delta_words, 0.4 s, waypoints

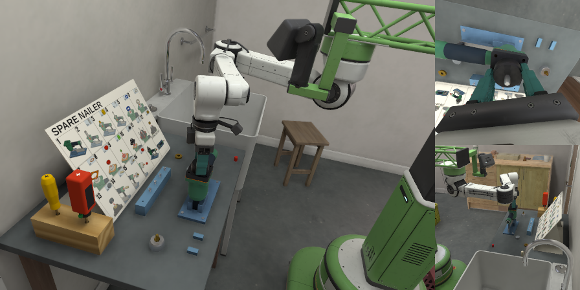R 4 472 655, -1 100 1, 13 1 -99, 51. Base. Camera 657, 6 52 85, 99 -11 0

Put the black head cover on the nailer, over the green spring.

R right 0 tipaway 0 open 15 B500500500
